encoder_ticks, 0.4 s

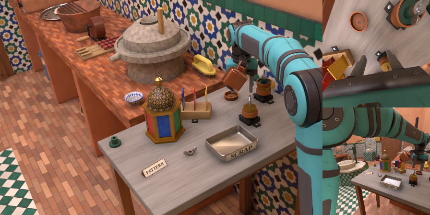R joints 34 12 90 0 78 -166, 652 -403 98, -1 0 -100, -74 -67 0, 58. Camera -129 570 843, 67 -50 -54, -65 -75 -11
2439,2185,3069,2048,2940,156,58

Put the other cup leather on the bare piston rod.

2429,2297,2958,2048,2938,166,74
